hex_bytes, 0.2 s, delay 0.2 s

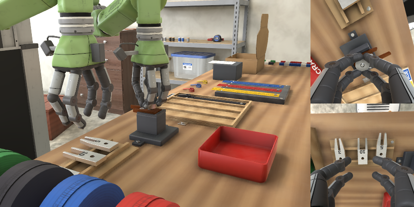R -136 177 521, 0 100 0, 47 0 88, 42, tips 18 -29 146, 18 29 147, -18 29 147, -18 -29 147. L -13 200 683, 0 100 0, -54 0 84, 0, tips 19 8 146, 18 -7 146, -18 -8 146, -18 7 146. Base. Camera 289, 0 29 96, 100 1 0

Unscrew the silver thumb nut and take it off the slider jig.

800800800800800800AA58008008008008008008008008008008008007FC8058017FF803543E0E80286080C80079181180078E818800877816800800800
